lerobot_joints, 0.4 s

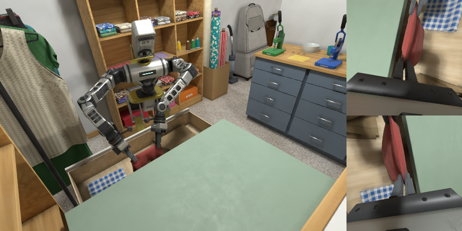R joints 81 41 -82 62 -78 61 -97, 630 -231 801, 34 43 -84, 84 27 47, 7. L joints 102 0 -120 72 -102 38 7, 587 -94 802, 53 -32 -78, -84 -27 -47, 7. Torso joints 268. Base. Camera 1349 -228 1523, -78 24 -57, 34 94 -7
{"right_j1.pos": 80.6, "right_j2.pos": 41.1, "right_j3.pos": -81.6, "right_j4.pos": 62.2, "right_j5.pos": -78.4, "right_j6.pos": 61.0, "right_j7.pos": -96.6, "right_grip.pos": 6, "left_j1.pos": 101.8, "left_j2.pos": 0.1, "left_j3.pos": -119.6, "left_j4.pos": 72.3, "left_j5.pos": -101.9, "left_j6.pos": 38.0, "left_j7.pos": 6.7, "left_grip.pos": 6, "t1.pos": 267.7, "forward.pos": 0.0, "left.pos": 0.0, "turn_left.pos": 0.0}

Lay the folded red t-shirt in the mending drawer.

{"right_j1.pos": 78.0, "right_j2.pos": 44.8, "right_j3.pos": -83.0, "right_j4.pos": 67.7, "right_j5.pos": -79.3, "right_j6.pos": 60.6, "right_j7.pos": -94.2, "right_grip.pos": 4, "left_j1.pos": 100.5, "left_j2.pos": -1.1, "left_j3.pos": -121.9, "left_j4.pos": 75.4, "left_j5.pos": -103.8, "left_j6.pos": 36.5, "left_j7.pos": 13.0, "left_grip.pos": 5, "t1.pos": 266.5, "forward.pos": 0.0, "left.pos": 0.0, "turn_left.pos": 0.0}
